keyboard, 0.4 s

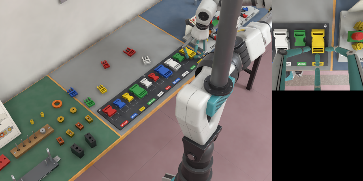R 267 1341 1381, -7 99 8, 96 5 27, 36, tips 0 -33 199, 28 19 199, -5 2 199. Camera 1362, -1 76 65, 100 1 0

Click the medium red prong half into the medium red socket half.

> r16 s2 x1 index 0 -2 0 middle 0 1 0
